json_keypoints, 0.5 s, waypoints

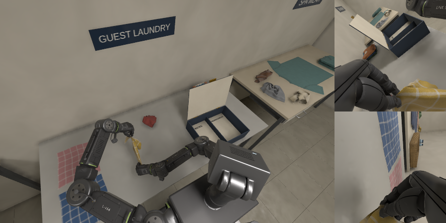R 420 159 108, 68 -3 -73, 4 100 0, 0, tips 14 33 106, 20 43 106, 3 42 106, -11 38 102, -23 40 92. L 555 151 309, 1 -6 -100, -10 99 -7, 0, tips 13 -31 106, 19 -42 105, 3 -42 106, -10 -38 102, -24 -40 92. Base. Camera 51 213 1116, 54 -33 -77, -47 -88 5
{"right": {"points": [338.0, 162.6, 195.7, 419.4, 149.1, 108.0, 420.2, 169.1, 107.9], "thumb": [13.5, 32.9, 106.2], "index": [19.7, 43.0, 105.8], "middle": [2.6, 42.0, 106.4], "ring": [-10.7, 38.1, 102.1], "little": [-23.0, 40.3, 92.0]}, "left": {"points": [554.1, 158.4, 429.0, 554.5, 160.6, 308.6, 556.5, 140.8, 309.9], "thumb": [13.2, -30.9, 105.8], "index": [19.4, -42.3, 105.4], "middle": [2.8, -41.5, 106.3], "ring": [-10.1, -38.4, 102.2], "little": [-23.6, -40.2, 91.9]}, "base": [0.0, 0.0, 0.000]}

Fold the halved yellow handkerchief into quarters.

{"right": {"points": [332.4, 143.1, 232.8, 386.3, 130.6, 125.9, 387.1, 150.6, 125.8], "thumb": [13.6, 51.7, 100.5], "index": [17.0, 32.4, 101.9], "middle": [3.5, 36.4, 103.6], "ring": [-10.7, 38.0, 102.1], "little": [-23.0, 40.2, 92.0]}, "left": {"points": [568.7, 140.9, 398.3, 571.6, 145.8, 278.0, 573.1, 125.9, 278.9], "thumb": [13.4, -47.4, 100.0], "index": [17.3, -33.5, 101.6], "middle": [3.6, -36.0, 103.5], "ring": [-10.1, -39.1, 102.2], "little": [-23.5, -40.9, 91.9]}}
